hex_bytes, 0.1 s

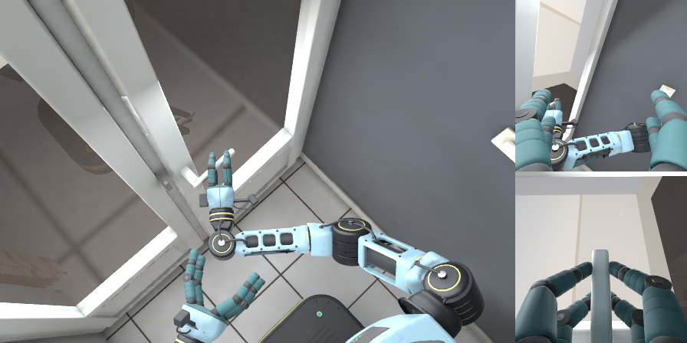R -97 1159 383, -5 1 100, 0 100 -1, 13, tips 18 -15 130, 19 14 131, -19 5 130, -19 -5 130. L -62 934 84, 40 7 91, 88 -33 -36, 112, tips 19 66 131, 19 -66 131, -19 -66 131, -19 66 131. Camera 2239, 0 96 29, 100 0 0

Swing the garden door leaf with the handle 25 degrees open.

88C7FB7867F4785801FF78008008008008008008008008008008008007FF80B800800800800000800800800800800800800800800800800800
